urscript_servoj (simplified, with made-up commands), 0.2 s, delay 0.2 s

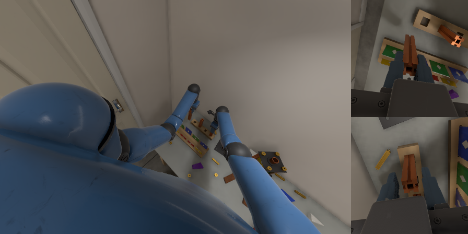R joints -22 45 31 -3 -78 129, 615 -5 130, -2 -5 -100, -96 27 0, 39. L joints 0 31 72 0 -100 -5, 627 213 217, 5 -1 -100, -8 -100 0, 21. Torso joints 831. Base. Camera 92 36 945, 48 28 -83, 51 -86 0
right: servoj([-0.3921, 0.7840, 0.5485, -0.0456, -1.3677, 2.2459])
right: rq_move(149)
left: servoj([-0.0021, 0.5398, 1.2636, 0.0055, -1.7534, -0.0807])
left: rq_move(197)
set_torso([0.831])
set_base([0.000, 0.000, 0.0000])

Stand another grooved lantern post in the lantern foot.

right: servoj([-0.3921, 0.7825, 0.5518, -0.0456, -1.3695, 2.2458])
right: rq_move(254)
left: servoj([-0.0021, 0.5394, 1.2655, 0.0055, -1.7547, -0.0807])
left: rq_move(254)
